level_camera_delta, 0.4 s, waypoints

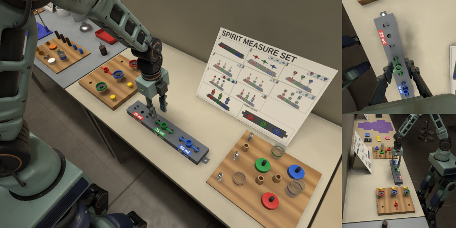R -89 641 521, 1 100 -1, 67 0 74, 40. Base. Camera 1587, -5 78 62, 100 6 0

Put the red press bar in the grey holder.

R408475633501500500500
